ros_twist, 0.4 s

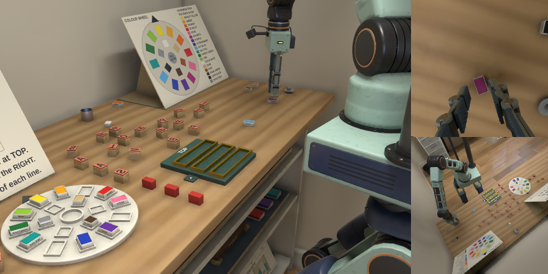R 449 -271 50, 1 1 -100, 67 -74 0, 33. Base. Camera -229 817 435, 61 -69 -40, -75 -66 0

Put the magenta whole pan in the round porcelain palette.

twist: {linear: {x: 0.002, y: -0.002, z: -0.008}, angular: {x: 0.00, y: 0.01, z: 0.04}}
gripper: {position: 0.033}
cmd_vel: {linear: {x: 0.000, y: 0.000}, angular: {z: 0.000}}
